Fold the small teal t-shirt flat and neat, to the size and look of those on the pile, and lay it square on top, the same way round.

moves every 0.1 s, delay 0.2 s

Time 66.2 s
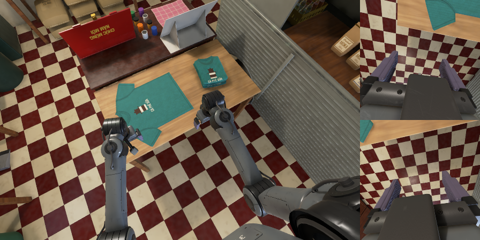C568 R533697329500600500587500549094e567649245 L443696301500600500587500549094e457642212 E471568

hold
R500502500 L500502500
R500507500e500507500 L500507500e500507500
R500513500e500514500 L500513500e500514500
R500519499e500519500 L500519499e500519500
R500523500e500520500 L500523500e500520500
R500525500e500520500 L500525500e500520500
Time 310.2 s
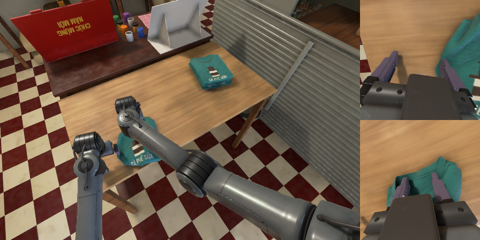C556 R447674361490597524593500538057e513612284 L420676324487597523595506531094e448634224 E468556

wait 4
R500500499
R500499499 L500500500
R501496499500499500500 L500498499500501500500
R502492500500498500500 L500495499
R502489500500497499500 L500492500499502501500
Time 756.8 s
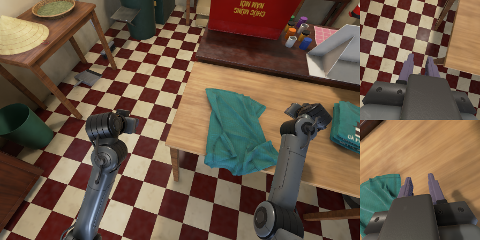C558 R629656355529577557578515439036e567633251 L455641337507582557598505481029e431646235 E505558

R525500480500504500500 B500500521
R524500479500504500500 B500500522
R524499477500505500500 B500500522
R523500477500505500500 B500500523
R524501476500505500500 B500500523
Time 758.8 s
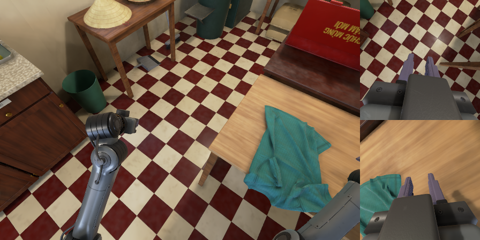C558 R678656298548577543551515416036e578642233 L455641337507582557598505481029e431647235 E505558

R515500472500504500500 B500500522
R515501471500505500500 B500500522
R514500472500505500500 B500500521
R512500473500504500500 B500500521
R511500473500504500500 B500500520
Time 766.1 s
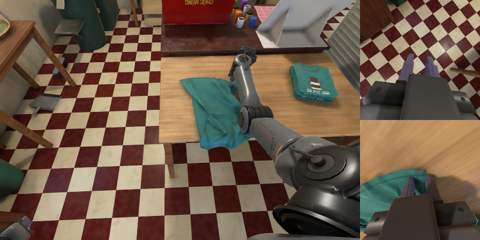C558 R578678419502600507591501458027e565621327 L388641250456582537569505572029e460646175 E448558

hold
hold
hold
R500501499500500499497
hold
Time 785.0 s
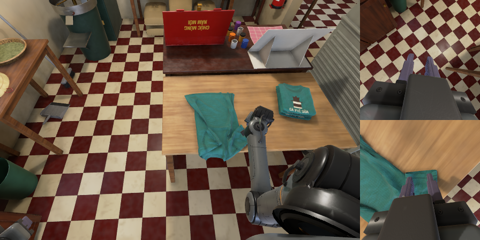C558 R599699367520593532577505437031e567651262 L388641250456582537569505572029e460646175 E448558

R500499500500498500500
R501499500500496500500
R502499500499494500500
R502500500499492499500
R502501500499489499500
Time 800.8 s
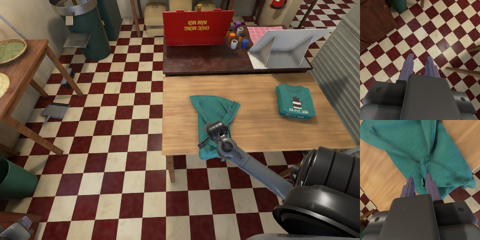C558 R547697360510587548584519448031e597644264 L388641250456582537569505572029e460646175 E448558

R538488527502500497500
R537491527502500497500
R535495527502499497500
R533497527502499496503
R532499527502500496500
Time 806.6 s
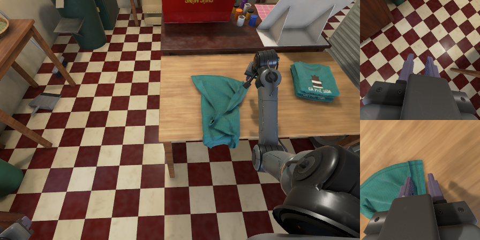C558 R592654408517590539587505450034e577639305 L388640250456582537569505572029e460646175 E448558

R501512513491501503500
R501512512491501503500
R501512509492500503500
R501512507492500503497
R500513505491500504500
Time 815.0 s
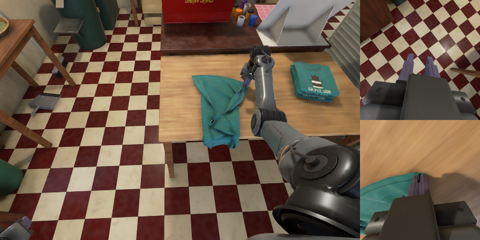C558 R593675418505600507586499449004e576623325 L388641250456582537569505572029e460646175 E448558

R500496505502497499500
R500493507503496499500
R499492508503495499500
R499491508503494498500
R499491509503494498500
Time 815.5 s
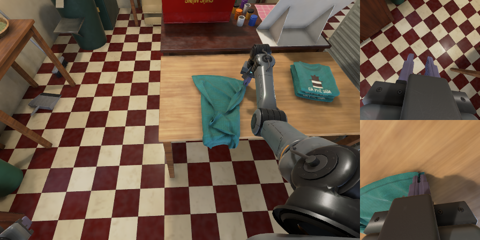C558 R593673421506599512589500455004e576622325 L388641250456582537569505572029e460646175 E448558

R499491509503494499500
R497490509504494499500
R495490510505493498500
R492491510505492498500
R490490510505492499500
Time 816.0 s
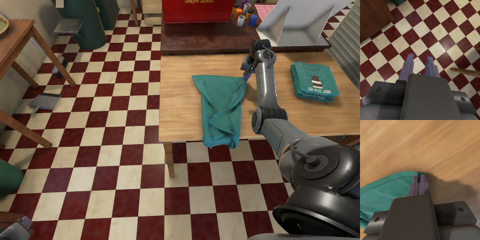C558 R592667426507598520594500466004e576621326 L388641250456582537569505572029e460646175 E448558

R489490509504493499500e500497502
R490491509504494499500
R493493507503495499500
R494495504502496500500
hold
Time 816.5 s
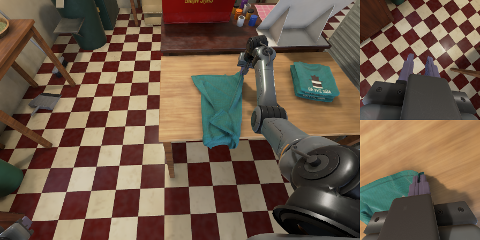C558 R586662431507596528598500478004e576621327 L388641250456582537569505572029e460647175 E448558

hold
R500500500
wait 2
R497500501
R495500501500499499500
R491500502501497499500
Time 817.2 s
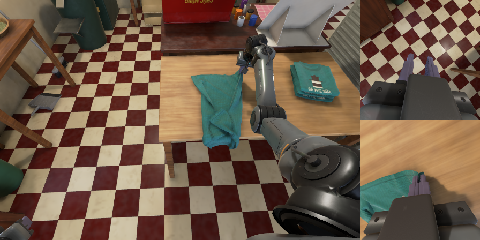C558 R585662431506596529598500480004e575621327 L388641250456582537569505572029e460647175 E448558

R488500502501496500500
R486500502501496500500
R486500503502496500500
R486500503502496500500
R486500502501496500500
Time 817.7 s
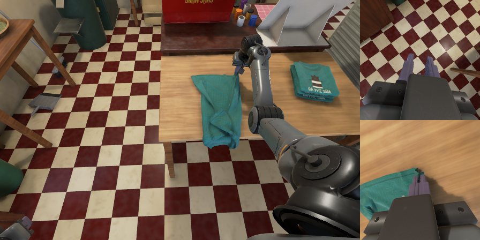C558 R578662433505595531599500486004e573621326 L388641250456582537569505572029e460647175 E448558

R486502501501496500500
R486505501501496500500
R486509501501497499500
R487511501501497499500
R487512501500497500500
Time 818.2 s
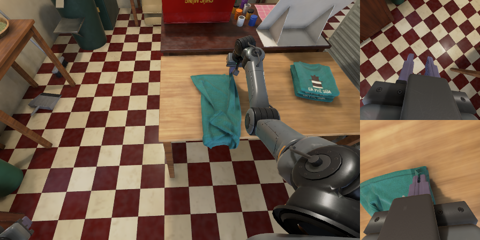C558 R571664433503594534600499493004e571622326 L388641250456582537569505572029e460647175 E448558

R488512501500497500500
R491510500501497500500
R494507500
hold
hold
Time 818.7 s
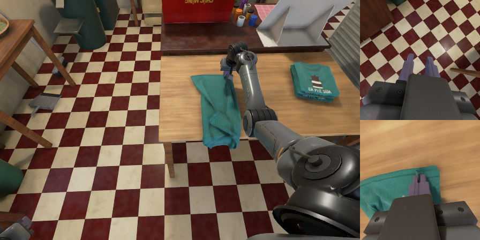C558 R565670434502594534600499498004e569623325 L388641250456582537569505572029e460647175 E448558

hold
R500500500
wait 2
R503498500
R506497501
R508496501500501500500
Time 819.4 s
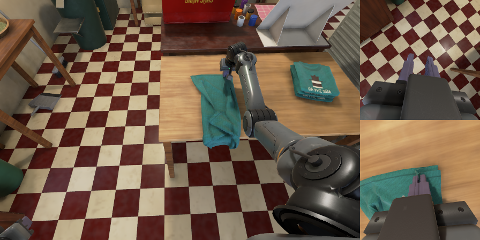C558 R565670434501594535600499498004e569623325 L388641250456582537569505572029e460647175 E448558

R509497501500502500500
R508498501500502500500
R506499500500502501500
R503501500
R500504500
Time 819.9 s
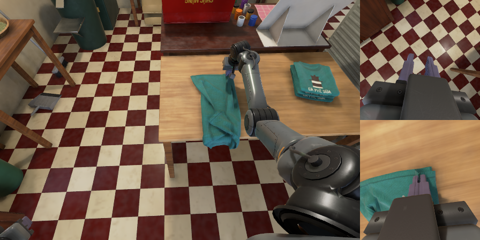C558 R569668434502594535600499496004e571623326 L388641250456582537569505572029e460647175 E448558

R499508500
R500510500
R500509500
R499507500500500500509
R498503500
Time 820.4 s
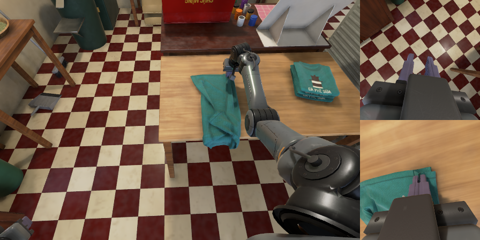C558 R570672434502594534600500495004e571623325 L388641250456582537569505572029e460647175 E448558

R496500500500500500518
R496499500
R496498500500500500509
R496498500
R496499500
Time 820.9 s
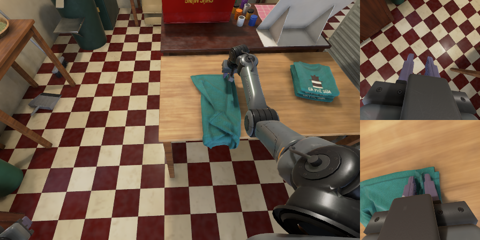C558 R568673434502594534600500495028e570623325 L388641250456582537569505572029e460647175 E448558

R496499500
R496499500
hold
R499500500
hold
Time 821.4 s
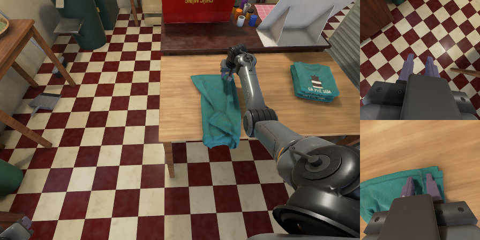C558 R566672434502594534600500495028e570623325 L388641250456582537569505572029e460647175 E448558

hold
hold
R500497499
R500494499
R499492499500499500500
R498489498
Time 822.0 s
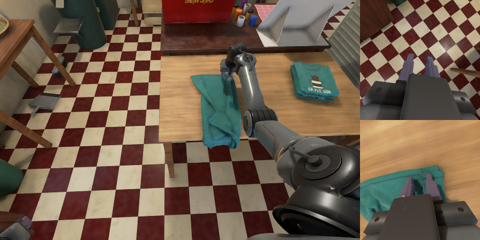C558 R566671434502594534600500495028e569623325 L388641250456582537569505572029e460647175 E448558

R497486497501499500500
R496486497501498500500
R494488496501497500500
R492491496501497500500
R489493496501496500500
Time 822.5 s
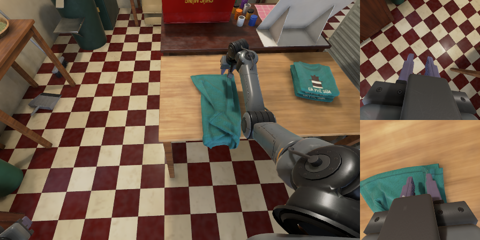C558 R564664432501593536600500499028e568625324 L388641250456582537569505572029e460647175 E448558

R486494495501494500503
R482495495501493500500
R478495495501493499504
R473495494501492499500
R470496493501493500500
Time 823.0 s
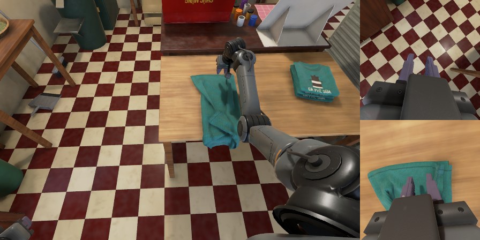C558 R555660429497592538600499510032e564627322 L388641250456582537569505572029e460647175 E448558

R467497493501493500500
R465498493501493500500
R467498494501494500500
R470499495501494500503
R477499496501496500500
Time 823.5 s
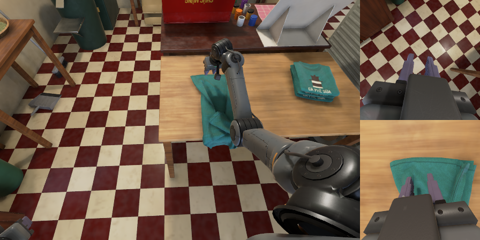C558 R537659426492592539597498523032e557629319 L388641250456582537569505572029e460647175 E448558

R485500497501497501500
R493500498
R498500500500500500500
hold
hold
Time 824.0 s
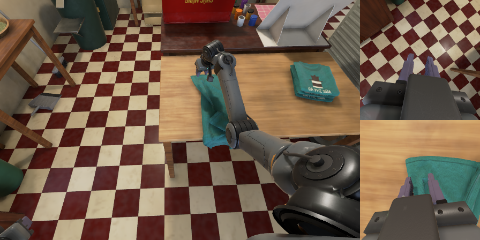C558 R529659424490591540596498528035e555630318 L388641250456582537569505572029e460647175 E448558

hold
hold
R496502502499500500500
R492504505498500500500
R487507509497500500500
R484511511497500499500
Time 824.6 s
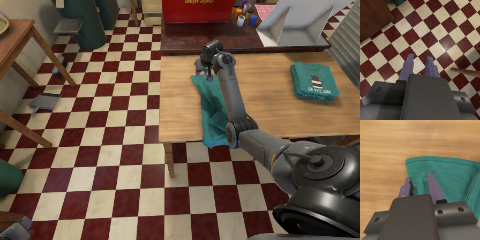C558 R528659425490592539596498527035e554628320 L388641250456582537569505572029e460646175 E448558

R484512511496500499500
R486512509496500499500
R490512507496500499500
R493513504496500500500
R496513502497500500500
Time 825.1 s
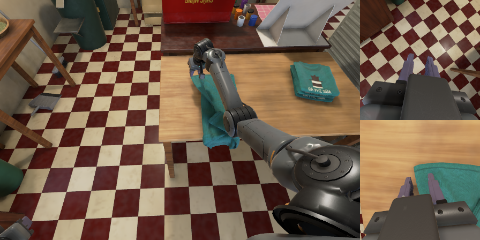C558 R520665430492594532596499528035e551619328 L388641250456582537569505572029e460647175 E448558

R498513500
R500513500
R500513500
R500510500
R500507500500500500495
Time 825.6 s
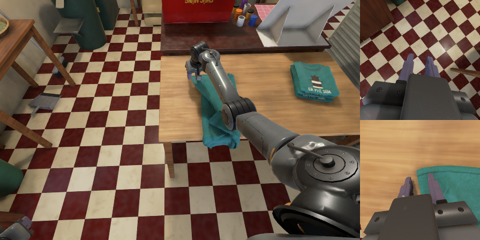C558 R519673431492596528596500528035e550616330 L388641250456582537569505572029e460647175 E448558

R501503500
R502501500500500500489
R503502500
R503501501500500500484
R503501500
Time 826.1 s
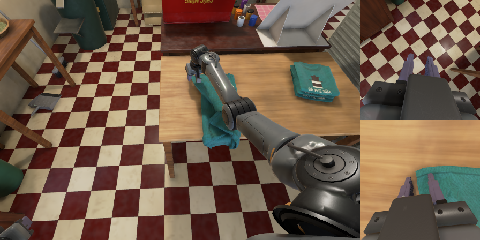C558 R519675431492595529596499528033e551616330 L388641250456582537569505572029e460647175 E448558

R503501500500500500493
R503501500
R503501501499500500494
R504501501499500500494
R504501501500500500495
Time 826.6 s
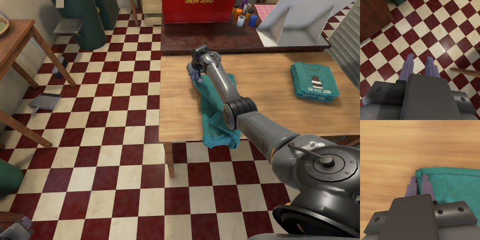C558 R521675432492596529596499528006e551616331 L388641250456582537569505572029e460647175 E448558

R503500500
hold
R501501500
hold
hold
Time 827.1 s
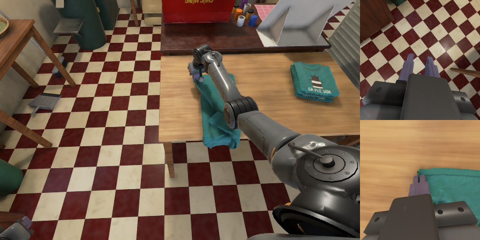C558 R522675432492596528596500528002e552616331 L388641250456582537569505572029e460647175 E448558

hold
R500499500
R500498501501501500500
R501495503501503500500
R502493503501504501500
R503491504501504501500
R505491504502504500500
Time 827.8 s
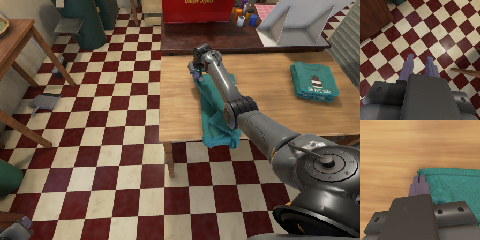C558 R523673433493595530597500524002e552616331 L388641250456582537569505572029e460647175 E448558

R506491504502506500500
R507492503502507501500
R510491503502508501500
R513491502501509501500
R515492502501510501500
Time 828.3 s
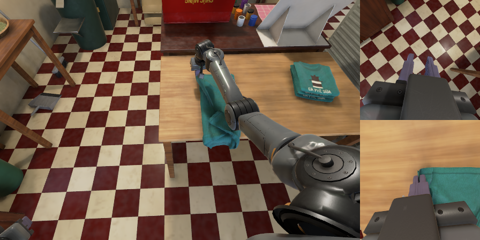C558 R527668435496594534599500513002e553617330 L388641250456582537569505572029e460647175 E448558

R516493502502510501500
R516496502502509502500
R515500501501508502500
R514504501501507501500
R514507501501507501500
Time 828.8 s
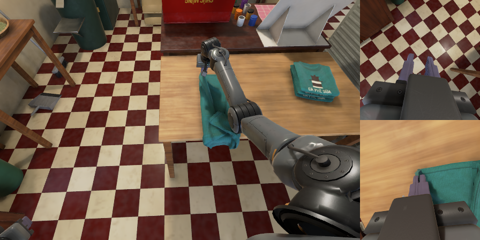C558 R535665436499593536600503495002e556620328 L388641250456582537569505572029e460647175 E448558

R513509500501506501500
R511509500501505501500
R508508500500504500500
R505506500500502500500
hold
